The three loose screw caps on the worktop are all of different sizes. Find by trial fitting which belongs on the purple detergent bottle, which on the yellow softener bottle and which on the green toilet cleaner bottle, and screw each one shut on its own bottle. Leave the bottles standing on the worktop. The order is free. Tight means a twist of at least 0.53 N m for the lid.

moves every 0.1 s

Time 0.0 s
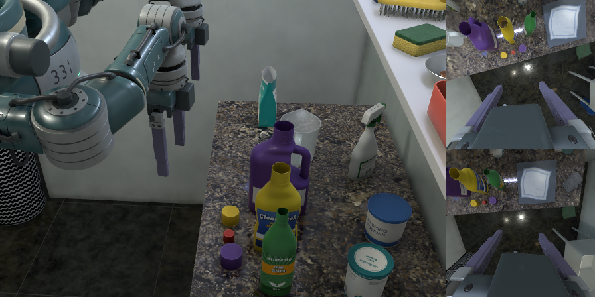C535 R480624419500600500476500403080e459575369 L485624483500600500476500403080e455576529

L500500500500500500470
R504502501501501498500 L501503500500501500500
R510506502502502496500 L502508501500502500500
R523514504504504491500 L505517502500504500500
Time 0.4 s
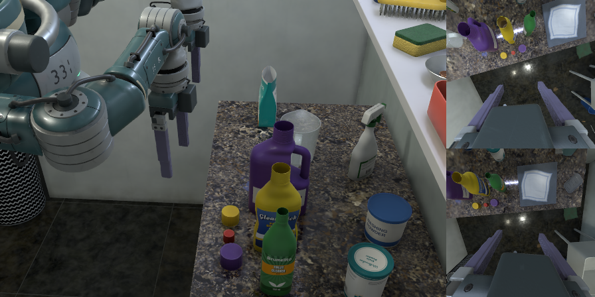C535 R483626420503600502474502403080e459575369 L485626483500600500474500403070e455576529

R537521505506507486500 L509527504500506499500
R553528504508509478500 L513540505500508499500
R566532501510509471500 L517551507499510499500
R571533496508508465500 L520559507499511498500
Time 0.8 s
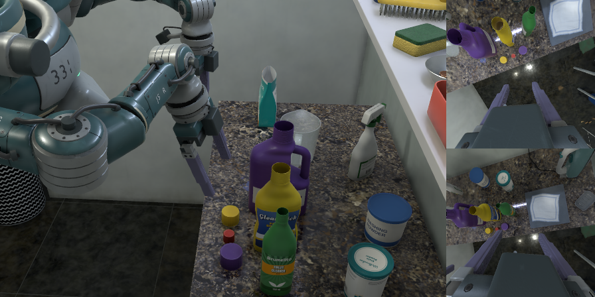C535 R504637421534594510467522408080e458582366 L491643485500600499463499407050e455580528

R570531491506506461500 L521563508499512498500
R559526489502501459500 L522565507500512498500
R546521489498495459500e485533490 L522566508500512498500
R526517495493489461500e483533492 L521564508499511497500
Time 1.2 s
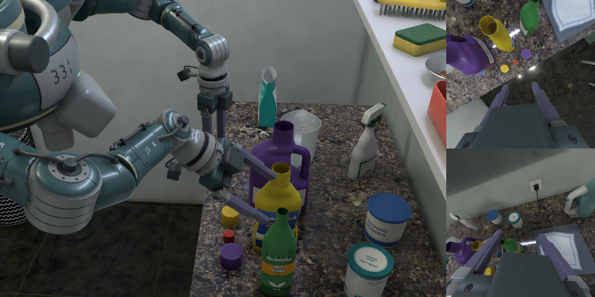C535 R525646416576564511483536408080e453595363 L499668488502600498449499414050e458589524

R508515503490484464500e481534494 L521562508499511497500
R488517513487480468500e479534496 L519555506499511498500
R474519521484477473500 L516546505500510498500
R465520526484477478500 L512534504500507498500
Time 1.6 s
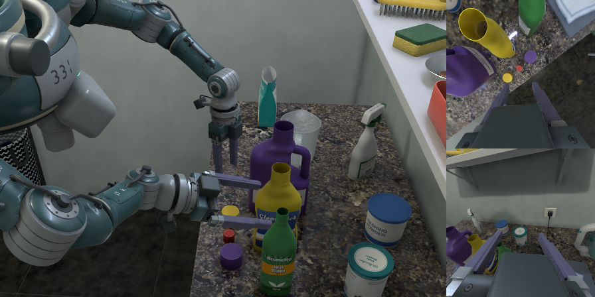C535 R520653422591534526521518404080e446607361 L505688491503600497438500422050e461599516

R463519527486479484500 L508522503500505499500
R469516521489483489500 L505512501
R478511515493488494500e496505501 L502505500500501499500
R488506508496494497500e500501501
